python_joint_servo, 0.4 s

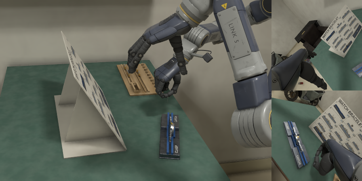R joints 41 55 -93 111 37 -68 29, 432 -29 88, 2 -3 -100, 77 64 0, 0, tips 18 39 106, 19 52 108, 7 44 68, -10 41 61, -22 40 55. L joints 60 71 -35 111 63 -115 23, 437 321 342, 0 0 -100, -100 0 0, 96, tips 15 12 123, 21 -106 124, 4 -106 125, -13 -107 122, -28 -104 102. Torso joints 589. Base. Camera 370 1132 676, 13 -89 -44, -99 -16 3
right.servo_j([0.717, 0.956, -1.623, 1.932, 0.640, -1.180, 0.512])
right.gripper.move(0.000)
right.move_thumb(0.018, 0.039, 0.106)
right.move_index(0.019, 0.052, 0.108)
right.move_middle(0.007, 0.044, 0.068)
right.move_ring(-0.010, 0.041, 0.061)
right.move_little(-0.022, 0.040, 0.055)
left.servo_j([1.044, 1.244, -0.610, 1.943, 1.091, -2.003, 0.402])
left.gripper.move(0.096)
left.move_thumb(0.015, 0.012, 0.123)
left.move_index(0.021, -0.106, 0.124)
left.move_middle(0.004, -0.106, 0.125)
left.move_ring(-0.013, -0.107, 0.122)
left.move_little(-0.028, -0.104, 0.102)
torso.move(0.589)
base.move(0.000, 0.000, 0.000)

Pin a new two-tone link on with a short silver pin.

right.servo_j([0.471, 0.918, -1.570, 1.903, 0.479, -1.317, 0.758])
right.move_thumb(0.018, 0.042, 0.104)
right.move_index(0.019, 0.049, 0.106)
right.move_middle(0.007, 0.044, 0.069)
right.move_little(-0.021, 0.040, 0.055)
left.servo_j([1.044, 1.245, -0.610, 1.943, 1.092, -2.004, 0.402])
